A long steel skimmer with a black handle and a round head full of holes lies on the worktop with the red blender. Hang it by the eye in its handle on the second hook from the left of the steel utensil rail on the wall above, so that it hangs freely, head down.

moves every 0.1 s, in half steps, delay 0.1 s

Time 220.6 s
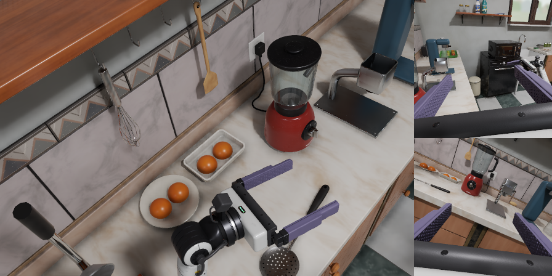C549 R674714363426507567563473573128e699768279 L531661352588510546547483414128e465725296

hold
R500496500 L500496500
R500486500e500486500 L500486500e500486500
R500470500e498470499 L500472500e500472500
R500458500e500458500 L500458500e500460500
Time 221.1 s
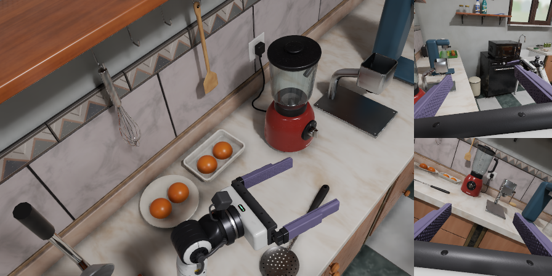C549 R674710363426507567563473573128e699765279 L531657352588509546547483414128e465722296

R500450500e504454501 L500450500e497450501
R500448500e505452504 L500448500e497448501
R500454500e502456501 L500454500e500454500
R500458500e500458500 L500456500e500458500
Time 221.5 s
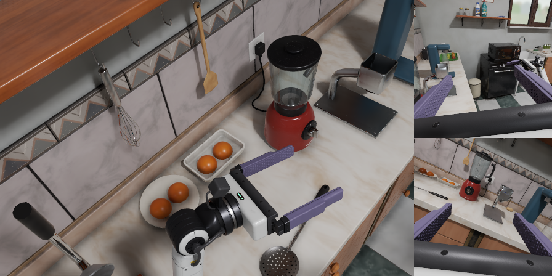C549 R674700363426507567563473573128e700755280 L531647352588510546547483414128e465711296

R500460500e500460500 L500458500e500460500
R500462500e500460500 L500462500e500462500
R500460500e500460500 L500462500e500462500
R500460500e498460499 L500460500e500460500
